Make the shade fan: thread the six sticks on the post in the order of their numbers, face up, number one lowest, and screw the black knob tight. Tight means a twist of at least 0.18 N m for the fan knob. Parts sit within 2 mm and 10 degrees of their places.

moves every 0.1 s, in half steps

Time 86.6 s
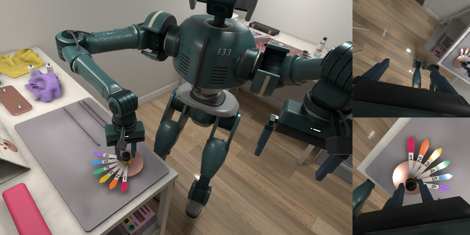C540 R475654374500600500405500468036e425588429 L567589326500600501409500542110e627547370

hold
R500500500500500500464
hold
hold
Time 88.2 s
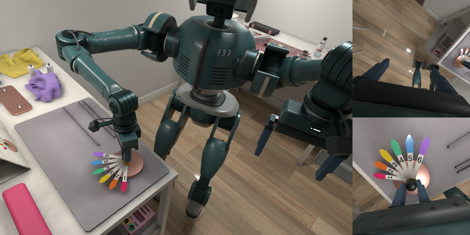C540 R475654374500600500464500593027e425588428 L567589326500600501409500542110e627548370

R500500500500608500500
R500500500500610500500
R500500500500610500500
R500500500500610500500e500496500
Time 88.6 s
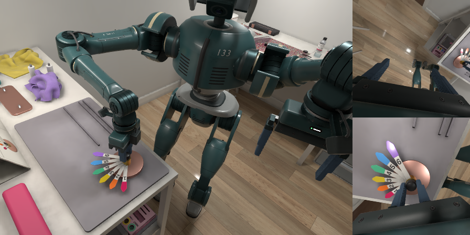C540 R475654375499600500540500591027e425589429 L567589326500600501409500542110e627548370

R500500500500610500500
R500500500500610500500
R500500500500610500500
R500498500500610498500
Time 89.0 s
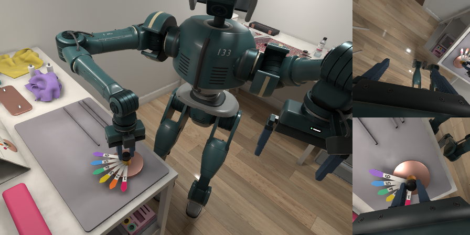C540 R475654375499600500593501536027e425589428 L567589326500600501409500542110e627548370

R500498500500608498500
R500498500500608500500e498496502
R500498500502610500500
R500498500502610500500
